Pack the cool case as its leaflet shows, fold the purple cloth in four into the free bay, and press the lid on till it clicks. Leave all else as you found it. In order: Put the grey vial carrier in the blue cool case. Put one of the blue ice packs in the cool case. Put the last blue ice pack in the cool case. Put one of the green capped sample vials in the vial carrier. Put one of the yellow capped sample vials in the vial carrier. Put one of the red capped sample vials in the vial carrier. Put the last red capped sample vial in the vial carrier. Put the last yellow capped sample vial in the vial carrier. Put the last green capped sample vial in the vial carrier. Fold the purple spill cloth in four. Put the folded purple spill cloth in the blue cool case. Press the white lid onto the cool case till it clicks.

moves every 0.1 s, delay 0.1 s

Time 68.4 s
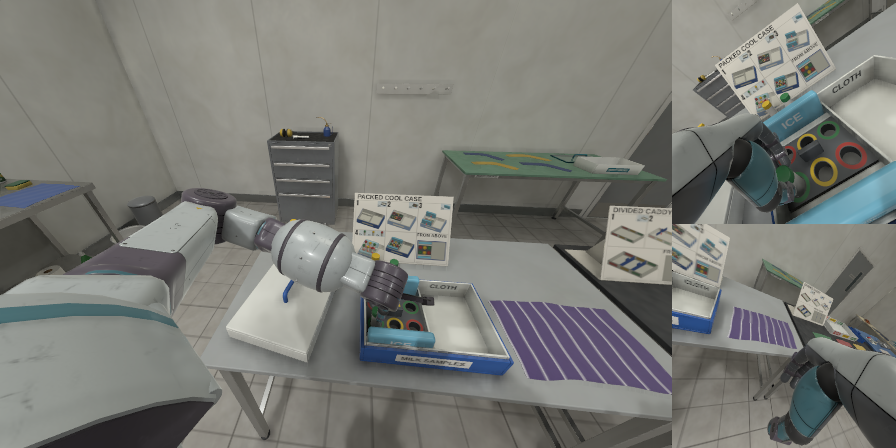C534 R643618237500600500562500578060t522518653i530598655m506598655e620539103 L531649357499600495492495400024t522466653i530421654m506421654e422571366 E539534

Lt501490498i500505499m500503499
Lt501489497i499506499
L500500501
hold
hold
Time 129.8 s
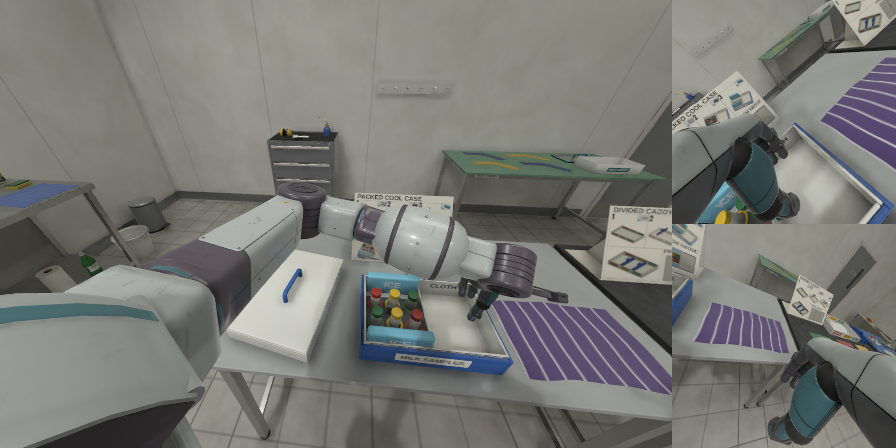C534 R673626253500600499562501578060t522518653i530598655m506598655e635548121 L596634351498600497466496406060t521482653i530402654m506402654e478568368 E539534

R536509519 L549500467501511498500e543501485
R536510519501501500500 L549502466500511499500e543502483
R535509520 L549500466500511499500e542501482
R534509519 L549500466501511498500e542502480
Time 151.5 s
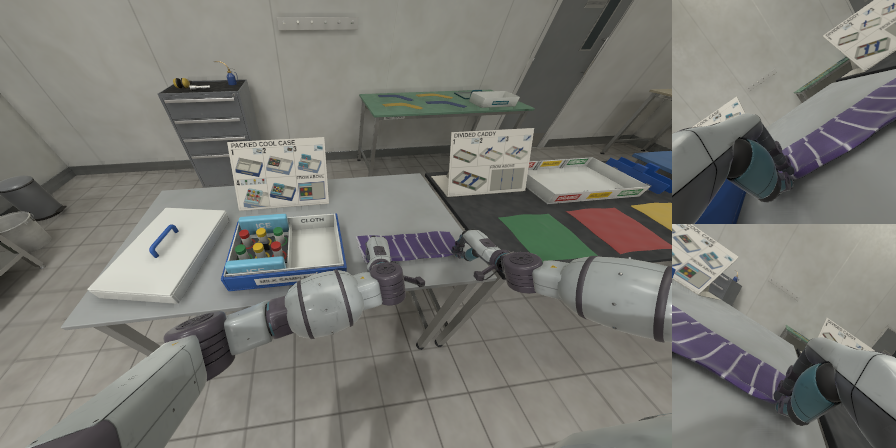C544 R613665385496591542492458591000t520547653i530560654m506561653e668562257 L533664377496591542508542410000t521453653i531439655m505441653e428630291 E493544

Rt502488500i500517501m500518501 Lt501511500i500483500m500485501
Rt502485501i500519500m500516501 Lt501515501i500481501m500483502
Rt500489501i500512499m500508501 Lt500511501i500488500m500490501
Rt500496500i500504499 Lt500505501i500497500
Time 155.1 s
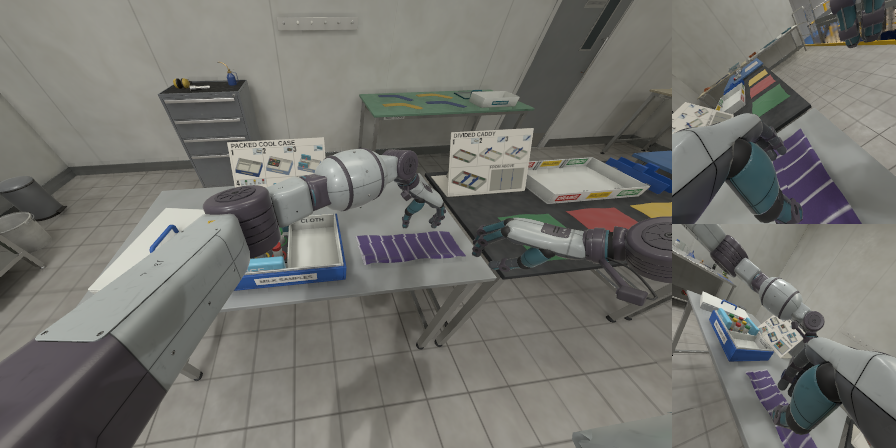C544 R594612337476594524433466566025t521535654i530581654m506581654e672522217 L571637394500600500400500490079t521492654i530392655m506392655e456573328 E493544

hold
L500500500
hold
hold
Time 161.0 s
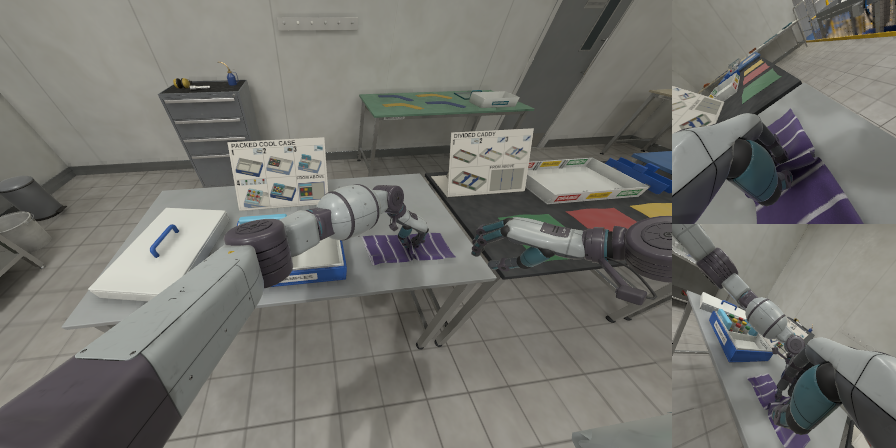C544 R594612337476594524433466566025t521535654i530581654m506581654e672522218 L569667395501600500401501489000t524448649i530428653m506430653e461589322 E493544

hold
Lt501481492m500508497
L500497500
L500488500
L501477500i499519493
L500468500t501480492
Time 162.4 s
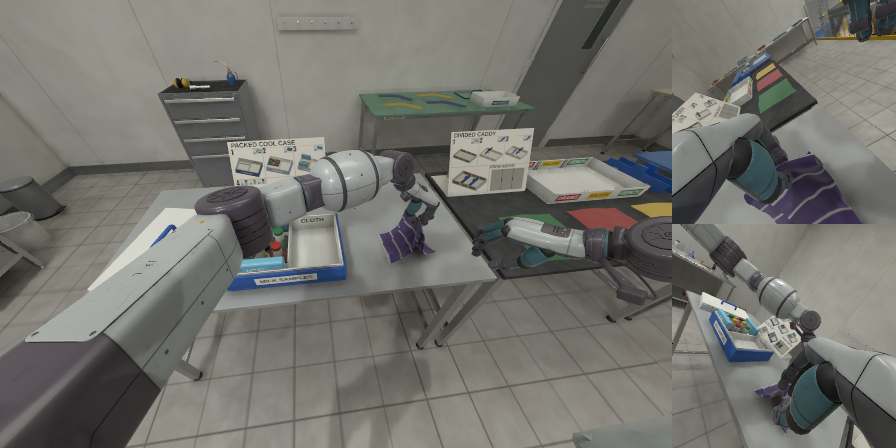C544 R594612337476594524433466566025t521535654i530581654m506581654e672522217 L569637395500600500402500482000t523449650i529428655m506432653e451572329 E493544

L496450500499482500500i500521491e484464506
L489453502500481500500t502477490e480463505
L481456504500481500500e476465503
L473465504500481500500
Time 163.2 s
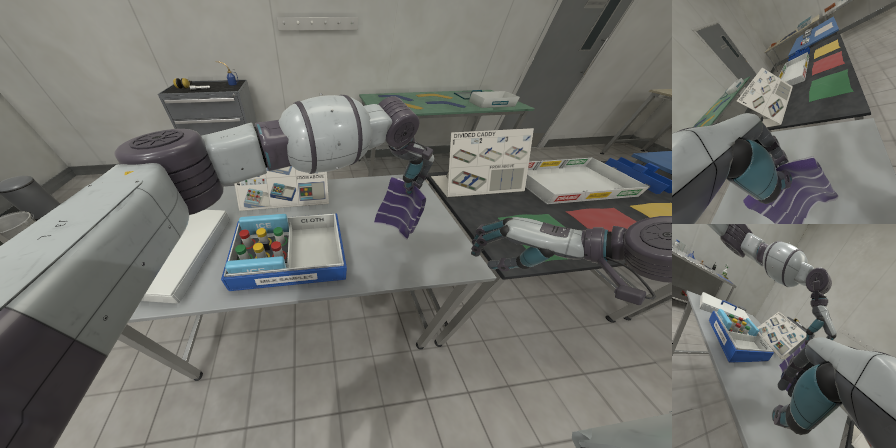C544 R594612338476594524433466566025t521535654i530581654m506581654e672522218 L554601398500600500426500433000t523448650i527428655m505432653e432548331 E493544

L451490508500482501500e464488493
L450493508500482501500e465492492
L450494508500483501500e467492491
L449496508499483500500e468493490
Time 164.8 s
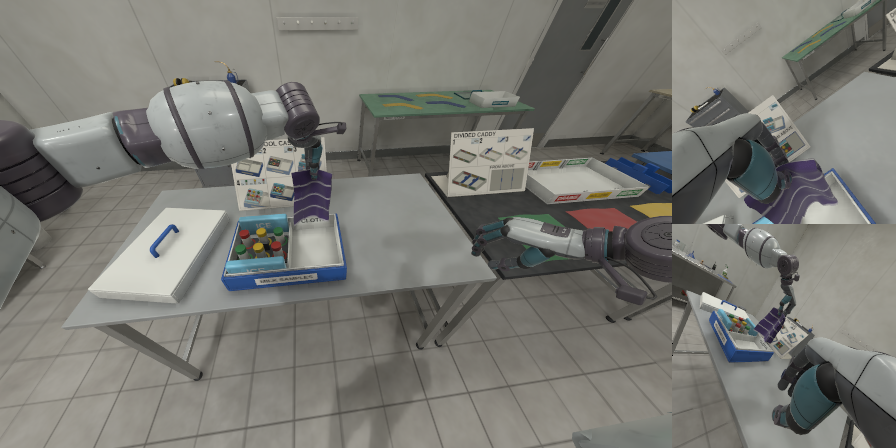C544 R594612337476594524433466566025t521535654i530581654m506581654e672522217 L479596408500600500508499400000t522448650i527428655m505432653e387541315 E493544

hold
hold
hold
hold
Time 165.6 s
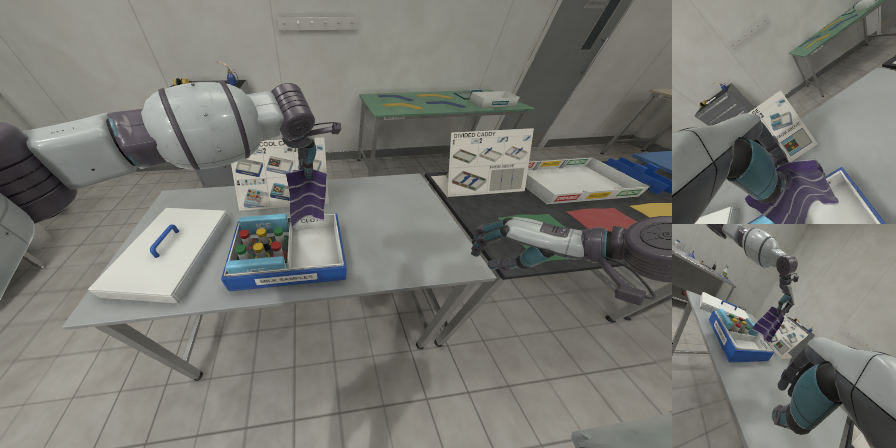C544 R594612338476594524433466566025t521535654i530581654m506581654e672522218 L475597409499600500513500401000t522448650i527428655m505432653e385541314 E493544

hold
hold
hold
hold
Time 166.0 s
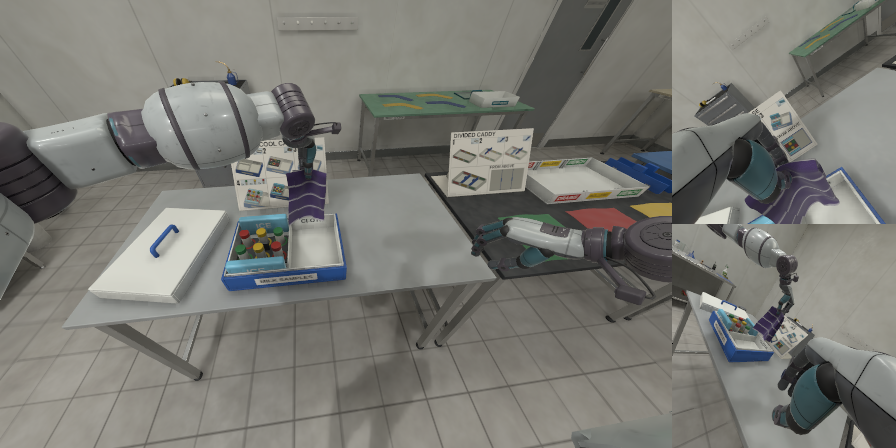C544 R594612338476594524433466566025t521535654i530581654m506581654e672522218 L475597409499600499513500401000t522448650i527428655m505432653e385541314 E493544

hold
hold
hold
hold
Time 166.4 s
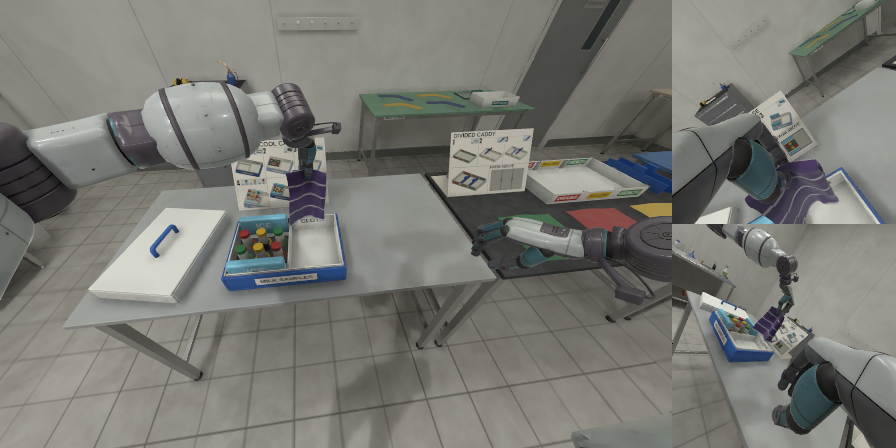C544 R594612338476594524433466566025t521535654i530581654m506581654e672522218 L475597409499600499513500401000t522448650i527428655m505432653e385541314 E493544

hold
hold
hold
hold
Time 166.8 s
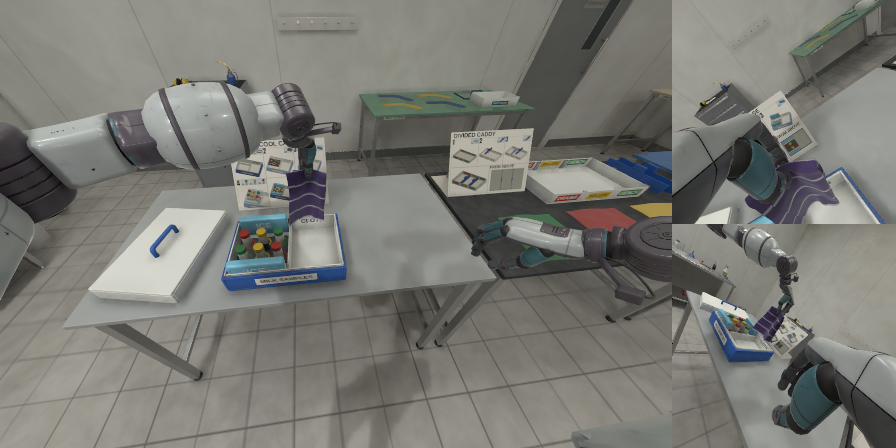C544 R594612338476594524433466566025t521535654i530581654m506581654e672522218 L475597409499600499513500401000t522448650i527428655m505432653e385541314 E493544

hold
hold
hold
hold
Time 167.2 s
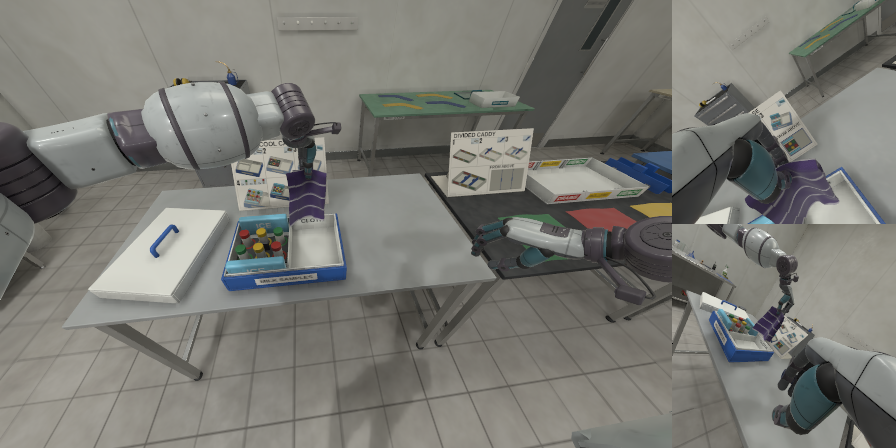C544 R594612338476594524433466566025t521535654i530581654m506581654e672522218 L475597409499600499513500401000t522448650i527428655m505432653e385541314 E493544

hold
hold
L502512503
L503524506
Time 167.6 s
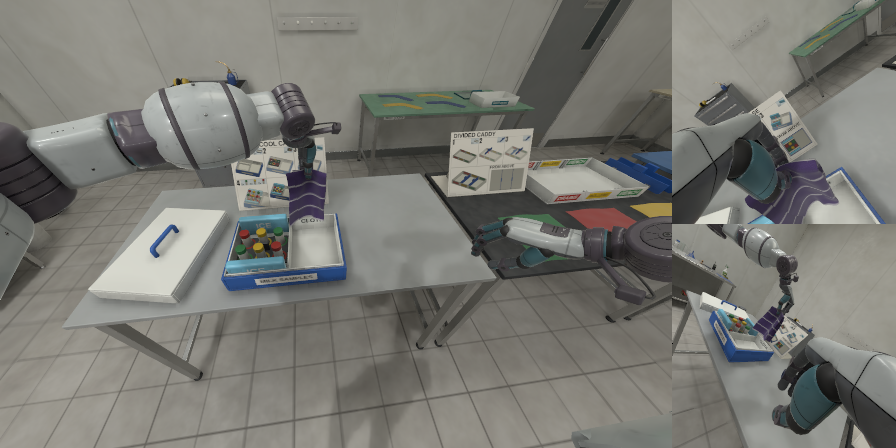C544 R594612338476594524433466566025t521535654i530581654m506581654e672522218 L475597409499600500513500401000t522448650i527428655m505432653e385541314 E493544

L504536508
L504537509e506517504
L505540505501500499500e506518503
L505539500e504519501
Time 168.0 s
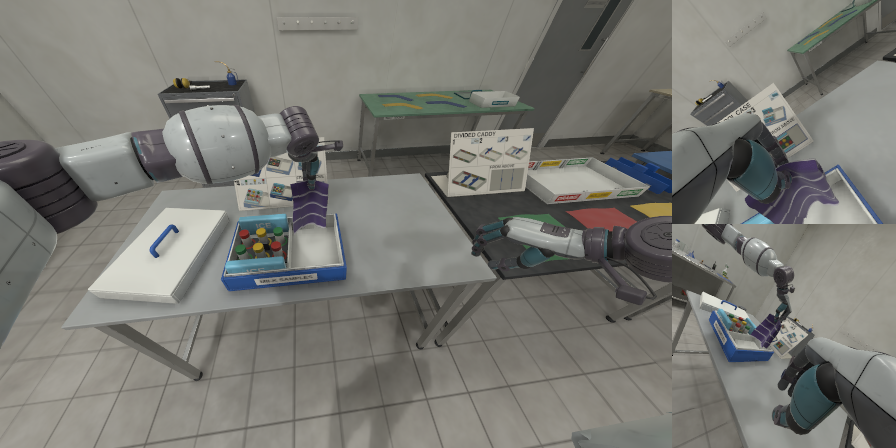C544 R594612337476594524433466566025t521535654i530581654m506581654e672522217 L477610411500600499513499401000t522448650i527428655m505432653e388547315 E493544

L505534492e501518498
L504532486e498516497
L503529480
L502527478
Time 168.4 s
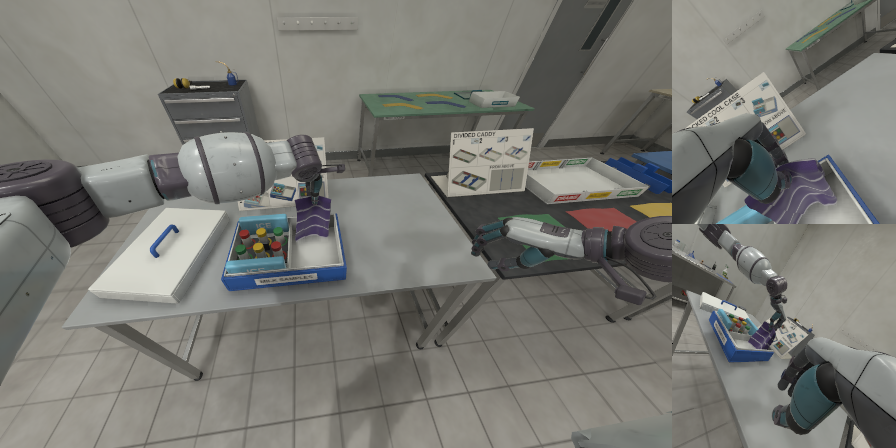C544 R594612338476594524433466566025t521535654i530581654m506581654e672522218 L479623409500600500513500401000t522448650i527428655m505432653e389554316 E493544

L502525477
L502526477
L503526477e495512495
L503527477e496511495
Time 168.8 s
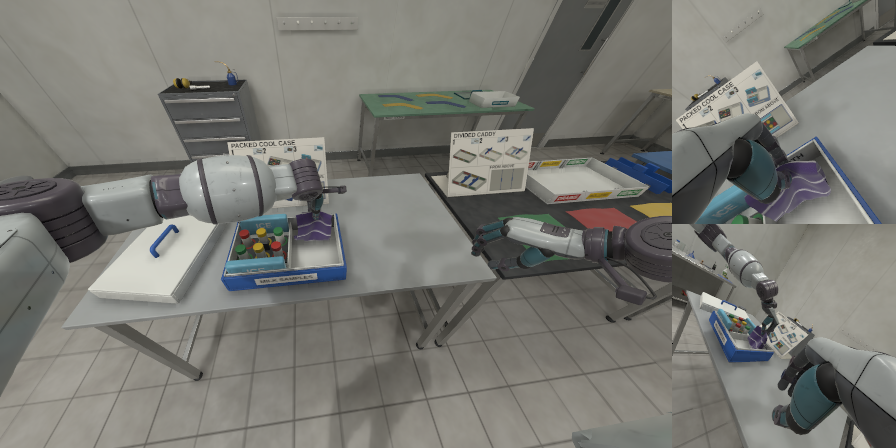C544 R594612337476594524433466566025t521535654i530581654m506581654e672522218 L480633400500600500513500401000t522448650i527428655m505432653e386560313 E493544

L503525477
L503525476
L502526476
L502525477
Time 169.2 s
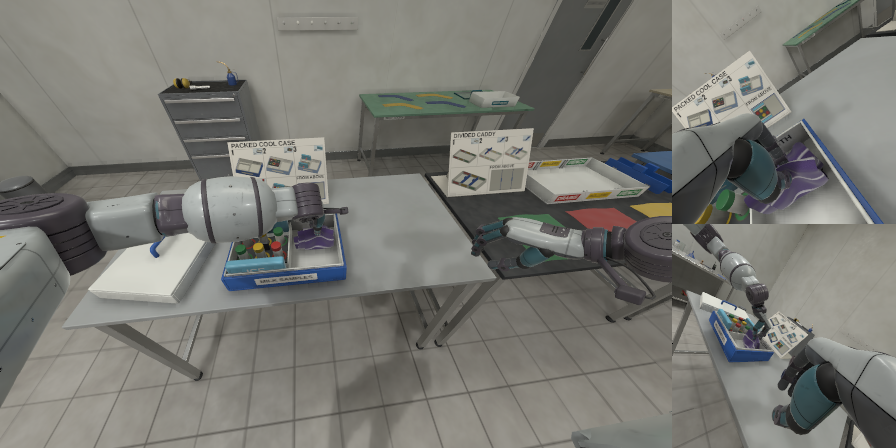C544 R594612338476594524433466566025t521535654i530581654m506581654e672522218 L481644391500600500513500401000t522448650i527428655m505432653e384566311 E493544

L502521480e498510496
L503518482
L502516483
L502517483
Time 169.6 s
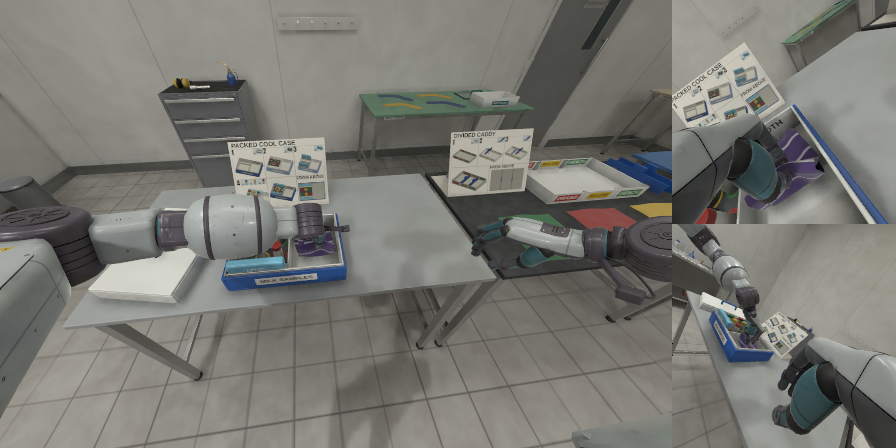C544 R594612338476594524433466566025t521535654i530581654m506581654e672522218 L482653383500600500513500401000t522448650i527428655m505432653e383570309 E493544

L502514484
L502513485
L501508490
hold
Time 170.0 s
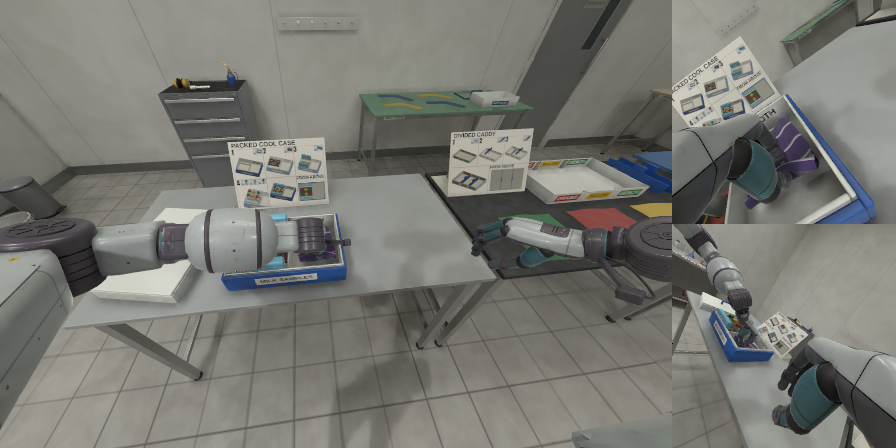C544 R594612338476594524433466566025t521535654i530581654m506581654e672522218 L483659375500600500513500401000t522448650i527428655m505432653e382575307 E493544

hold
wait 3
Lt502481492i502519492m501507497
Lt501494498i502509496m501499499
Lt499509502i501497499m500491501
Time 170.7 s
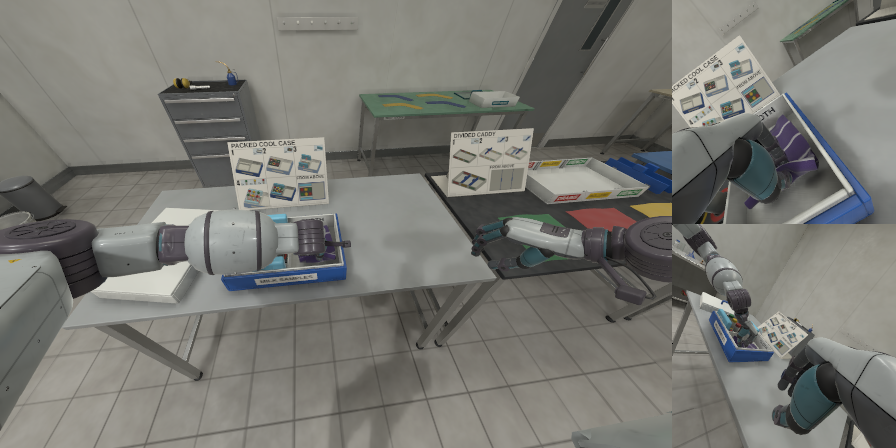C544 R594612338476594524433466566025t521535654i530581654m506581654e672522218 L483659375500600500513500401000t523448650i528428655m505432653e382576306 E493544

Lt498515503i500493500m500489501
Lt498516503i500491501m500491501
Lt499509501i500495501m500496500
Lt500502500
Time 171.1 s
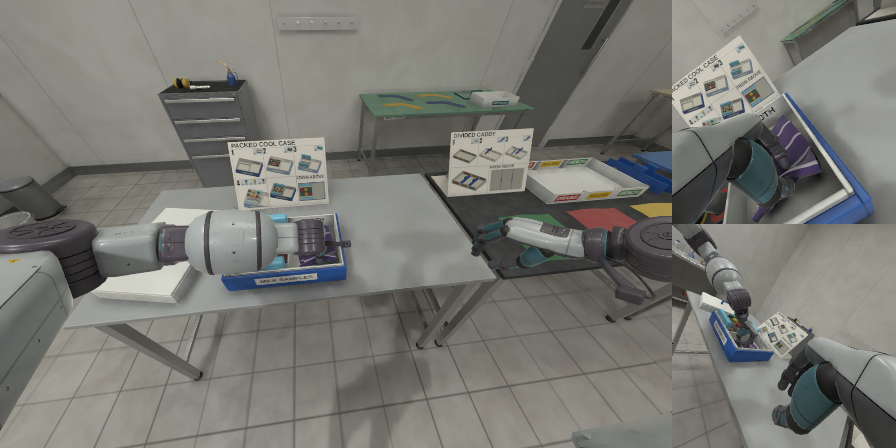C544 R594612338476594524433466566025t521535654i530581654m506581654e672522218 L483659375500600500513500401019t521461653i530422654m506421655e382576306 E493544

hold
L500494500e500494503
L500482500e498487503
L500466501t500503500i500497500m500497500e495481503
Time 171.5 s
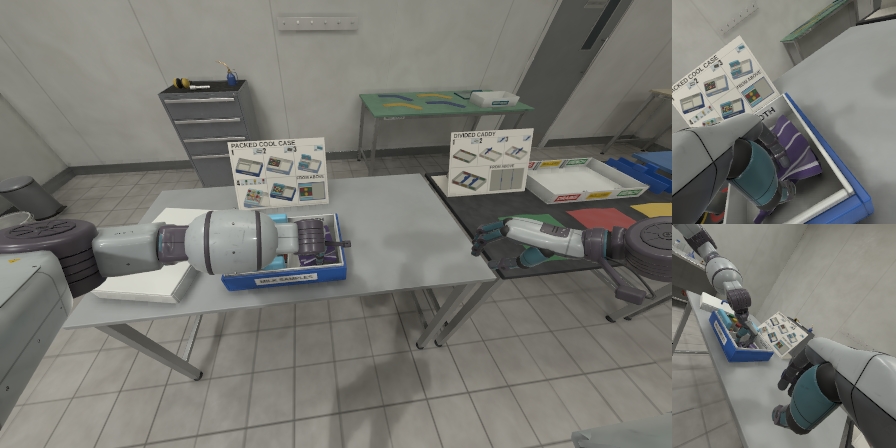C544 R594612338476594524433466566025t521535654i530581654m506581654e672522218 L483659375500600500513500401023t521464653i530421655m506420654e382575307 E493544

L500453500t500506500i500494500m500494500e494476503
L492452500m500495500e488474499
L478456502e479473491
L464467504499496500500e475478485
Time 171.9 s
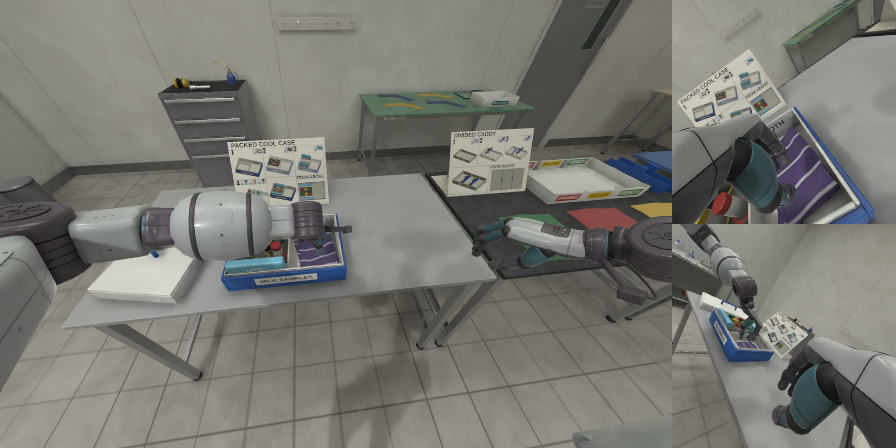C544 R594612337476594524433466566025t521535654i530581654m506581654e672522217 L483645374500600500513500401031t521468653i530416655m506416654e379566307 E493544

L458479504499489500500e477486484
L455489504499484500500e480493485
L452493505500482500500e481496484
L447495506500481501500e480496482
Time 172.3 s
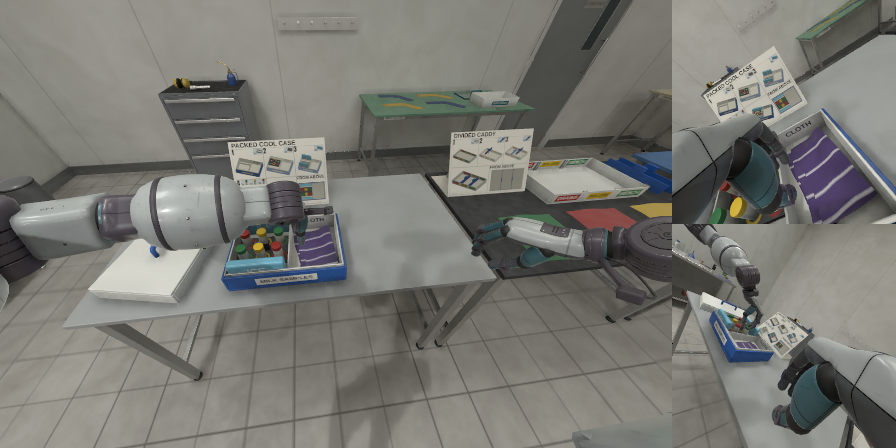C544 R594612337476594524433466566025t521535654i530581654m506581654e672522218 L467633376501600500525500403034t521469653i530415655m506415654e370560301 E493544

L444495506500482501500e479495480
L443497505500482501500e480496480
L443500505500483501500e480497479
L443498506500484501500e482496480
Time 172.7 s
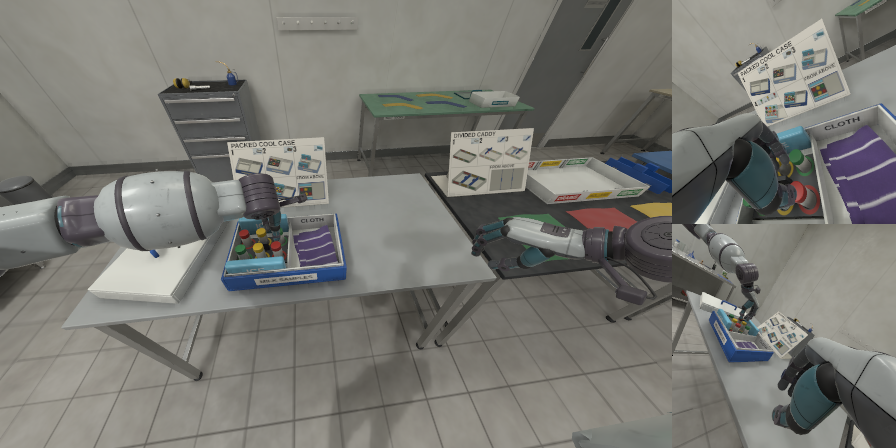C544 R594612337476594524433466566025t521535654i530581654m506581654e672522217 L447631378500600500545500411034t521469653i530415655m506415654e361558293 E493544

L443499506500484500500e483496480
L443499505500484500500e484497481
L443498505500483501500e486497482
L443498505500484501500e488497484
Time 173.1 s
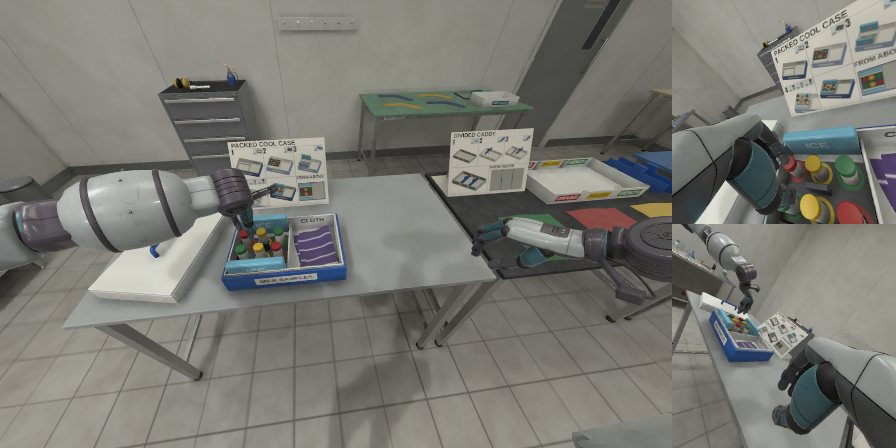C544 R594612337476594524433466566025t521535654i530581654m506581654e672522217 L421631380501600500567500426034t521469653i530415655m506415654e354557284 E493544

L443498506500484501500e489497485
L443500506500484501500e490498486
L443498506500483500500e491498488
L443498505500483500500e492497489
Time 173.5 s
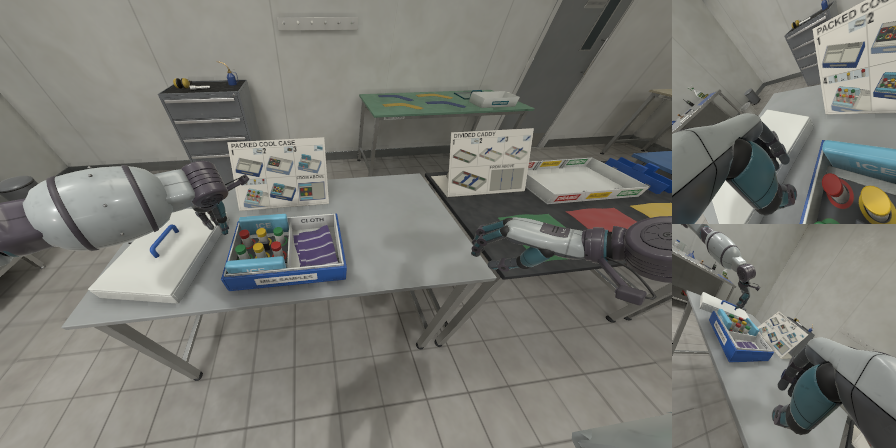C544 R594612337476594524433466566025t521535654i530581654m506581654e672522218 L401630381500600500580500440034t521469653i530415655m506415654e349556278 E493544

L443499505500484501500e494498491
L444497506500484501500e496498493
L444499505500482501500e498499496
L446501505500481501500e499500499
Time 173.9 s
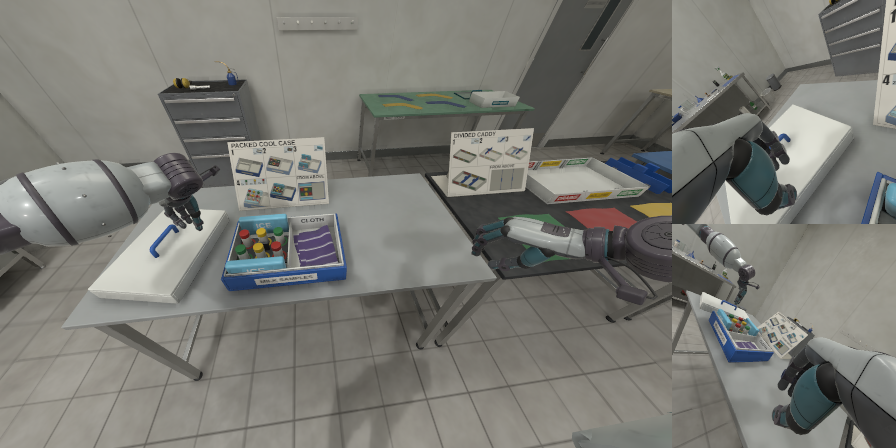C544 R594611338476594524433466566025t521535654i530581654m506581654e672522217 L375629384500600500593500463034t521469653i530415655m506415654e347555274 E493544

L449500505500481501500e502500503
L455501504500483501500e502501504
L460500504501488501500e501500501
L467504503500493501500
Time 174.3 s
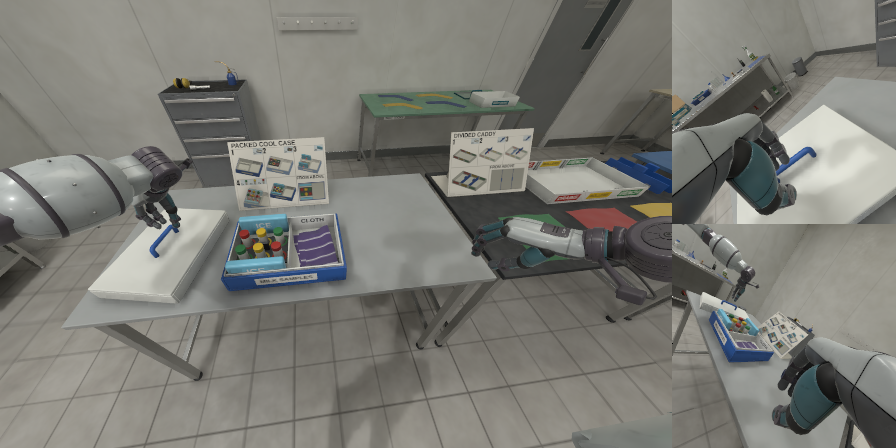C544 R594611337476594524433466566025t521535654i530581654m506581654e672522217 L355629385501600500599499488034t521469653i530415655m506415654e347555274 E493544

L473504503
L483507502
L492505500
hold
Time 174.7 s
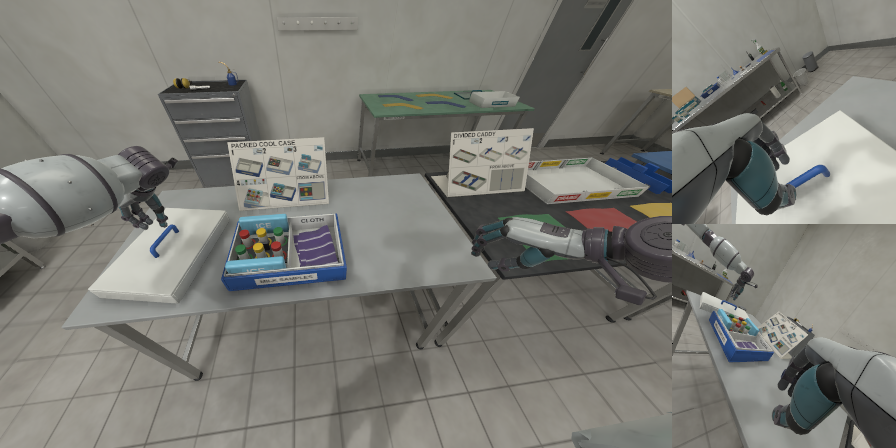C544 R594612338476594524433466566025t521535654i530581654m506581654e672522218 L344631386500600499600500494034t521469653i530415655m506415654e347556274 E493544

hold
L500500500
hold
hold
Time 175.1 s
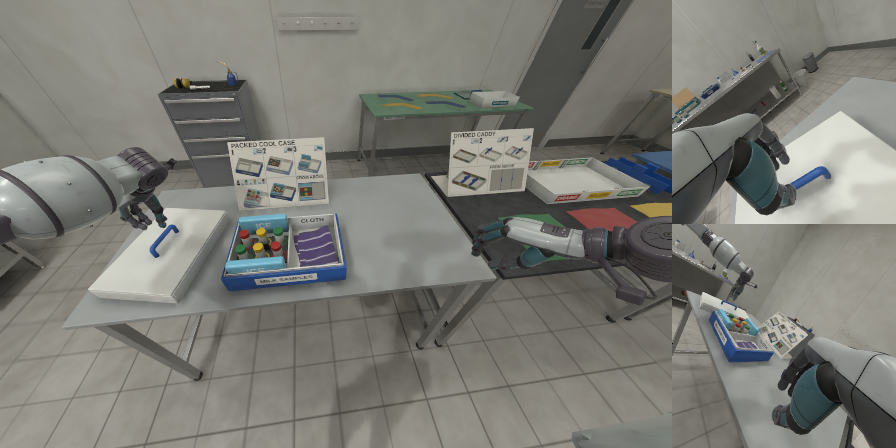C544 R594612337476594524433466566025t521535654i530581654m506581654e672522218 L343631386500600500600500494034t521469653i530415655m506415654e347556274 E493544

hold
L498509500
L497517501
L497524501
L498524502501499499500
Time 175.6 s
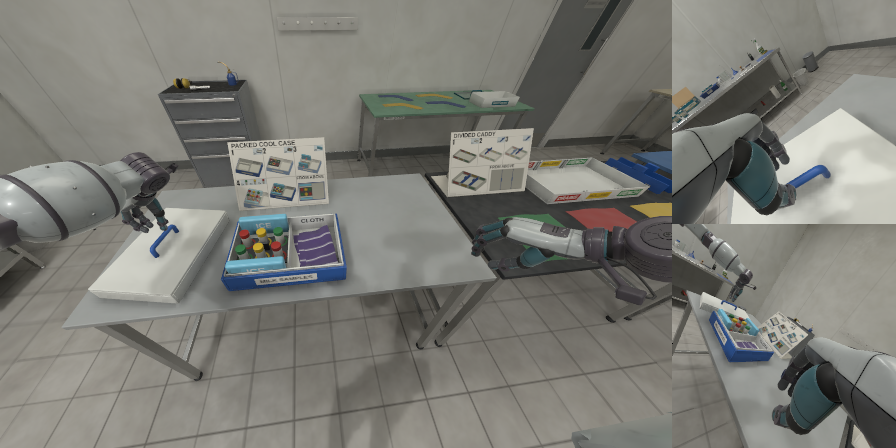C544 R594612338476594524433466566025t521535654i530581654m506581654e672522218 L342635386500600499600500494034t521469653i530415655m506415654e347557275 E493544

L498526500e503507503
L499526500
L500523500
L501520500
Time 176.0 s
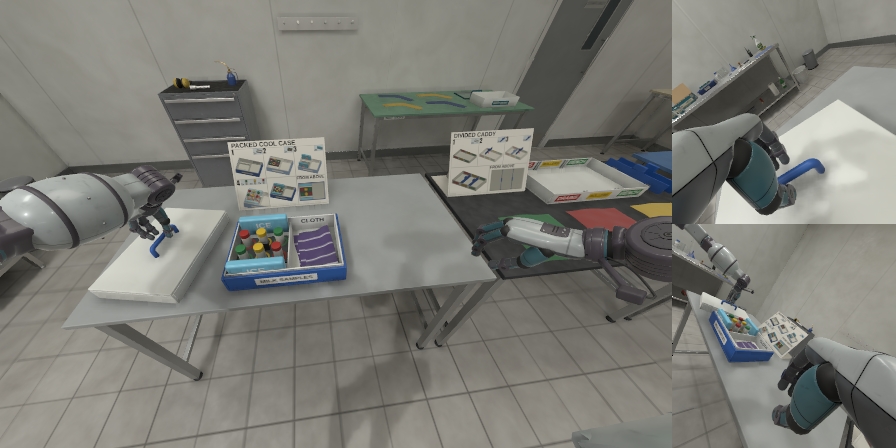C544 R594612337476594524433466566025t521535654i530581654m506581654e672522218 L342646387501600500600499495034t521469653i530415655m506415654e349561276 E493544

L500512500
hold
hold
hold
hold
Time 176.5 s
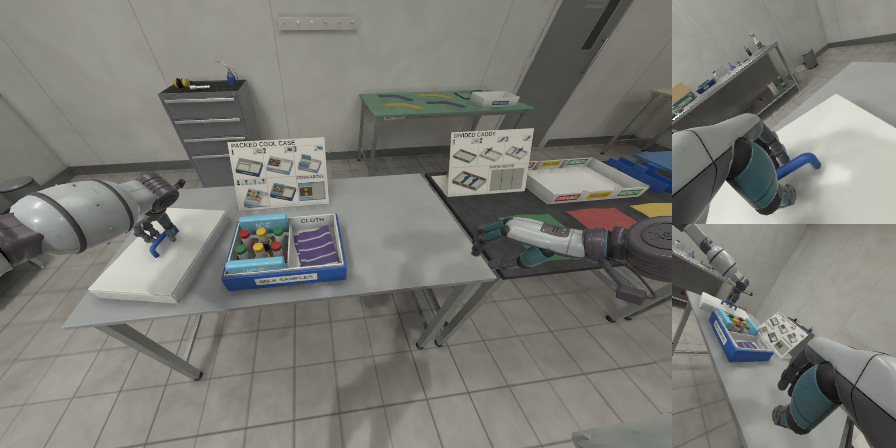C544 R594612337476594524433466566025t521535654i530581654m506581654e672522218 L341650387500600500600500495034t521469653i530415655m506415654e350563276 E493544

Lt500498500i500502500m500501500
Lt500494500i500506500m500505500
hold
Lt500495500i500506500m500505500
Lt500496500i500506500m500505500
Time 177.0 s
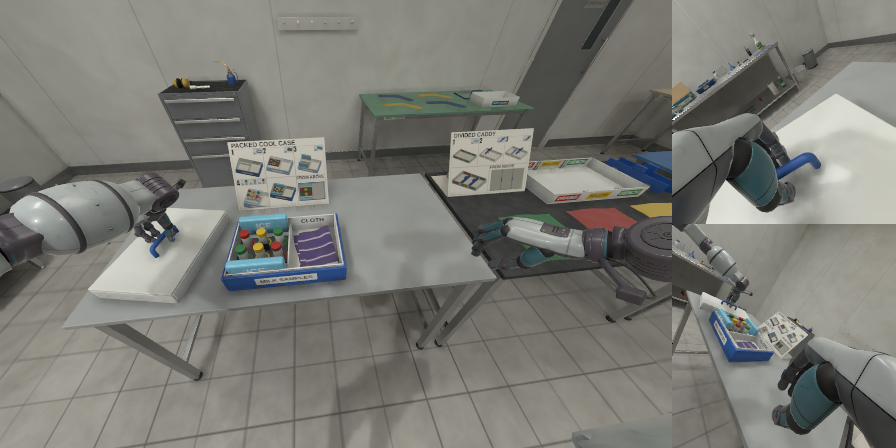C544 R594612337476594524433466566025t521535654i530581654m506581654e672522218 L341650387500600500600500495027t521466653i530418655m506418654e350563276 E493544

Lt500496500i500506500m500505500
Lt500496500i500506500m500505500
Lt500496500i500506500m500505500
Lt500496500i500506500m500505500
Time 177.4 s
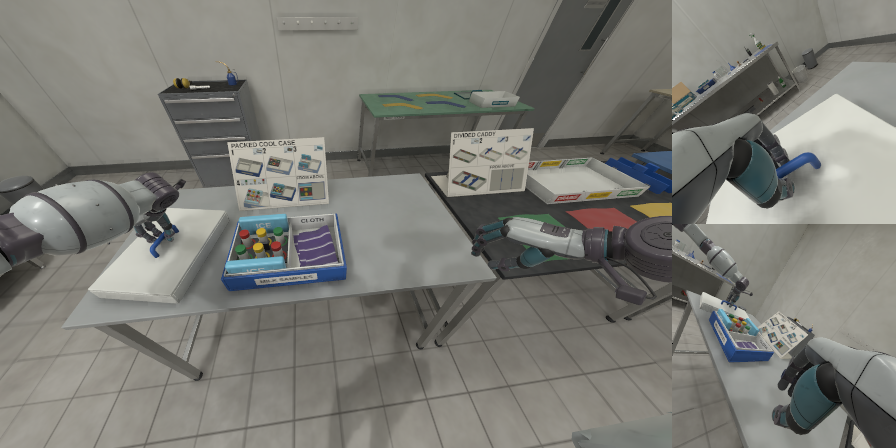C544 R594612337476594524433466566025t521535654i530581654m506581654e672522218 L341650387500600500600500495014t522460653i530427655m506425654e350563276 E493544

Lt500496500i500507500m500505500
Lt500496500m500505500
Lt500501500m500505500
Lt500499500i500504499m500500499
